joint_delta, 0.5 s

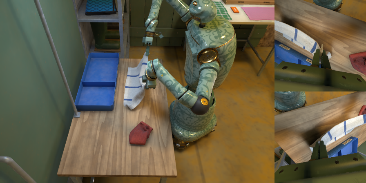R joints 145 24 -125 119 -72 42 70, 453 -18 962, 11 42 -90, 8 90 43, 3. L joints 76 72 -43 118 137 -115 -90, 463 310 961, 13 -29 -95, -10 95 -30, 7. Torso joints 214. Base. Camera 524 1145 1796, 0 -69 -72, -100 0 1

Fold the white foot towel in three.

R483378437585437421631498 L362571456650378573467501
